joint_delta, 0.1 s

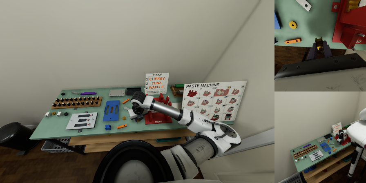R joints 79 79 -97 142 -103 95 46, 535 -35 68, 1 0 -100, 29 -96 0, 21. Torso joints 663. Base. Camera 250 -6 655, 68 -5 -73, -8 -100 0

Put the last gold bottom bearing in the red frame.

R557534574497578524495490 B500500500
